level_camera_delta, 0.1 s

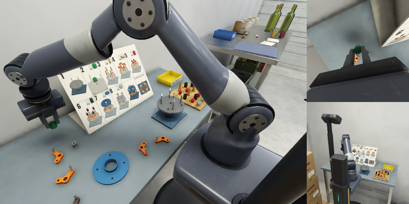R -354 402 401, -14 98 14, 69 0 72, 23. Base. Camera 1314, 2 60 80, 100 -3 0

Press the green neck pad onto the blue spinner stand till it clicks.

R540493471500500500477 B500500500
